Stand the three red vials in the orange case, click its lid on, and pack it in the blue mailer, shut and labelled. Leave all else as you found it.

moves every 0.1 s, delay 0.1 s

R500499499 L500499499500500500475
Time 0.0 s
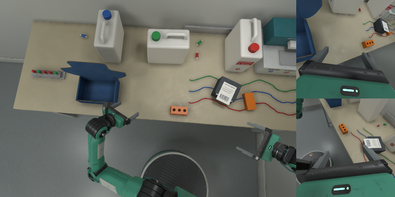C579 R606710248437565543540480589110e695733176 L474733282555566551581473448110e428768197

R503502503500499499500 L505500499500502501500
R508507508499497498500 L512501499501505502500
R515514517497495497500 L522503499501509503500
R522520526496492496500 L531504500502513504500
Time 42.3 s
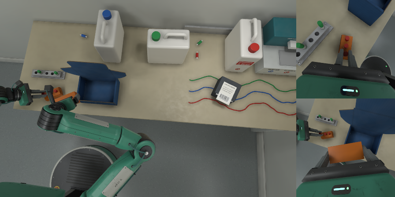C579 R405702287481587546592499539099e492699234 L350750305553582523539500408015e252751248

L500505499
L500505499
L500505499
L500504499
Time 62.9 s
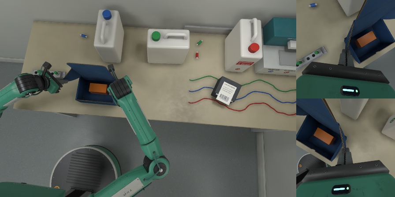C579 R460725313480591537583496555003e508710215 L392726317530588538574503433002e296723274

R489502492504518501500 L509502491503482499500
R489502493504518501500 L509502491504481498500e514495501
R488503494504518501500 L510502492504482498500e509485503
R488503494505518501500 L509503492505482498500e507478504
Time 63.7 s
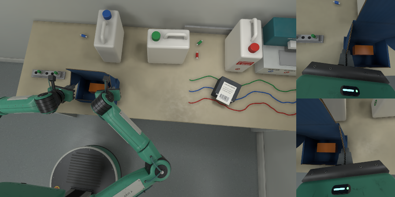C579 R451728308500583555600497504003e510713212 L400729311510579560598502480002e305713276

R494511492515508502500 L504510492515492497500e504487501
R496514491517504500500 L501513492517496498500e499485501
R498515492518501499500 L499513492518499499500
R498515493518500499500 L499513493518499499500e504479501
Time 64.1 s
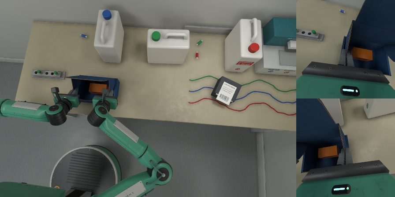C579 R449733305507570571599501490003e512718206 L402734308506565576600499493002e306706276

R498514494515499499500 L499513494515500499500e507475500
R499510495511499498500 L499508497511500500500e509476499
R499506498 L499504498506500500500
R499502499501500499500
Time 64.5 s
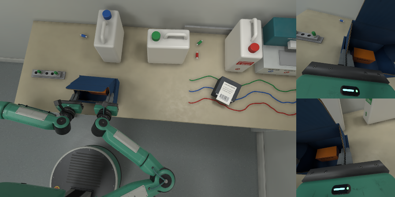C579 R449738303508552585600501490003e515723197 L402739305507546588600498493002e308698276

hold
hold
R499499499500500500500 L499499499
hold
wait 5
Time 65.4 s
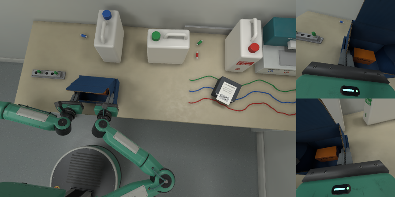C579 R448738303508551586600501490003e515724197 L402740305507545589600498493002e309697276

hold
R499499499500500500513
hold
hold
R499496495
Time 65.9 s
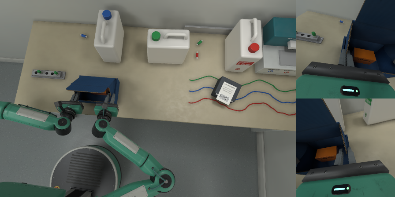C579 R448738302508551586600501490016e515724197 L402740305507545589600499493002e309697276

R498492487
R501487482499496498500
R506482481497491497500
R510480484495487496500
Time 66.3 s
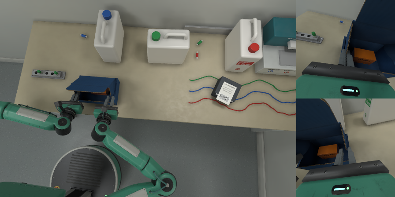C579 R449735297505552586600499494016e517722194 L402740305507545589600499493002e309697276

R512481488494484495500
R513482491493483495500 L498499499501501501500
R514482492494482495500 L497499500501502502500e501490499
R513481493494482495500
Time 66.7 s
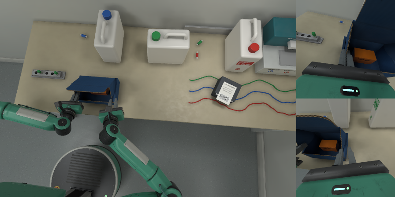C579 R454727292490559580598493517016e521713183 L401740305507545589600500492002e308697276

R512480493494483494500
R507478496494483494500
R502476500493482495540
R497473505493482495540e495494524
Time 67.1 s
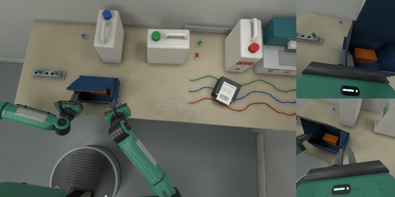C579 R459719290476567570590488542017e523708178 L401740306508545589600500491002e308694276

R494470508494482494540e492492532
R491469508494482494540e490491536
R491469508494483495534
R491469509494483495500
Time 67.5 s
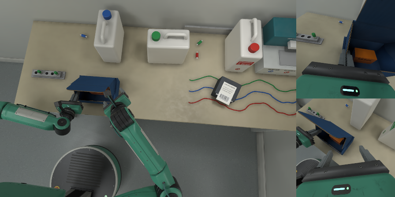C579 R457706294465576555574487565099e520705190 L401740306508545589600500491002e308694276

R490469509494483494500 L499499499
R486473511494483494500
R482479514494483495500
R475488518494483495500
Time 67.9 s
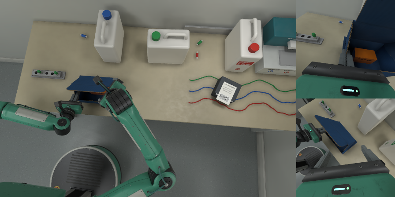C579 R452695299459583538554489583102e513700207 L401740306507544589600500491002e308694276

R467495521494483494500
R462500523494483494500
R460502524494483494500
R460504524495483495500
